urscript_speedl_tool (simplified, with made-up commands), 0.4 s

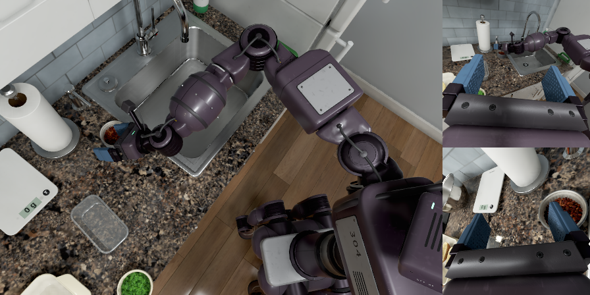R -204 762 301, -90 42 11, 29 40 87, 94. L 90 463 -145, -42 7 90, 91 -1 42, 94. Camera 1802, 13 92 36, 99 -14 0

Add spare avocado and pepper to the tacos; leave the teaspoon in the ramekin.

right: speedl(in_tool([-0.001, 0.012, 0.008, -0.89, -0.15, -0.33]), a=5)
right: rq_move(0)
left: speedl(in_tool([0.000, 0.000, 0.000, 0.00, 0.00, 0.00]), a=5)
left: rq_move(0)
